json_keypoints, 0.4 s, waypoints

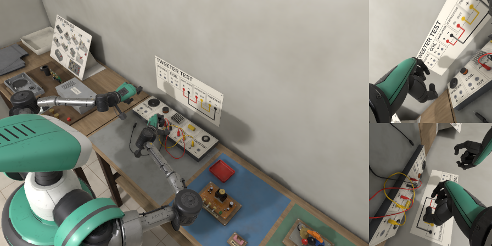R 580 69 976, 82 -20 -53, 24 97 2, 16, tips 17 25 106, 17 69 107, 6 43 74, -10 40 66, -21 39 60. L 581 290 1028, 53 31 -79, -85 14 -51, 16, tips 17 -25 107, 17 -69 107, 6 -43 74, -10 -40 66, -21 -39 59. Base. Camera 6 -599 1940, 49 47 -73, 70 -72 1
{"right": {"points": [481.4, 92.1, 1039.6, 576.0, 51.2, 975.5, 584.7, 86.0, 976.1], "thumb": [17.3, 25.2, 106.0], "index": [17.2, 68.9, 107.5], "middle": [5.9, 43.3, 74.2], "ring": [-10.2, 40.0, 66.0], "little": [-21.5, 39.1, 59.9]}, "left": {"points": [517.9, 252.3, 1123.0, 566.0, 292.1, 1019.0, 596.3, 287.0, 1037.2], "thumb": [16.9, -25.4, 106.5], "index": [17.0, -69.0, 107.5], "middle": [6.0, -43.5, 74.4], "ring": [-10.3, -39.9, 66.0], "little": [-21.2, -39.5, 59.4]}, "base": [0.0, 0.0, 0.000]}

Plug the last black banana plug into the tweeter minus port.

{"right": {"points": [440.3, -51.5, 1070.1, 526.6, -86.9, 992.4, 534.6, -50.8, 993.6], "thumb": [17.3, 24.7, 105.8], "index": [17.2, 68.7, 107.5], "middle": [5.9, 43.3, 74.3], "ring": [-10.2, 39.9, 65.9], "little": [-21.2, 39.1, 59.9]}, "left": {"points": [519.7, 243.1, 1062.1, 573.9, 287.1, 962.8, 599.7, 296.3, 987.8], "thumb": [17.1, -24.8, 106.6], "index": [17.0, -68.9, 107.4], "middle": [6.0, -43.7, 73.8], "ring": [-10.3, -39.8, 65.9], "little": [-21.5, -39.5, 58.9]}, "base": [0.0, -0.1, 0.000]}
